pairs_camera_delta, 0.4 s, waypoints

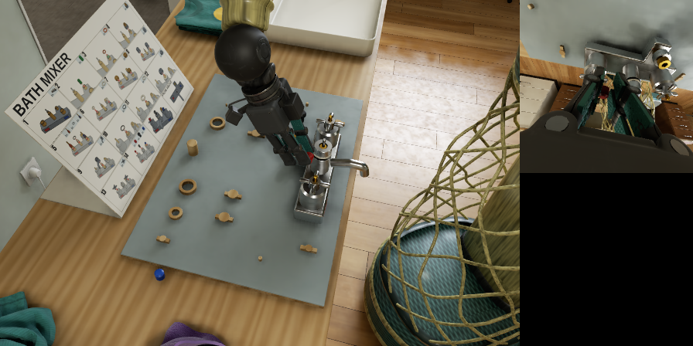R 70 -40 856, 42 63 65, 31 -77 55, 16. Camera 797, 0 -63 -78

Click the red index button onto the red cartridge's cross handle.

position x=+13 y=+26 z=-8 rotation rx=-5.0 ry=+2.1 rz=-6.0 grip=-16
